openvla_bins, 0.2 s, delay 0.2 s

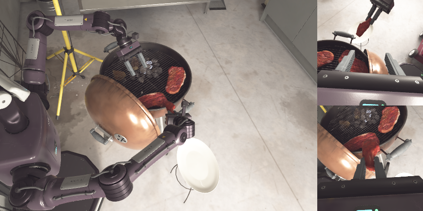R 65 37 1157, -23 -28 93, 97 -2 24, 18. L -94 -174 1123, 44 84 33, -66 54 -52, 70. Camera 1788, 9 -57 -82

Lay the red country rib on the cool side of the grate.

109 109 128 134 112 107 36 131 138 140 122 140 131 162
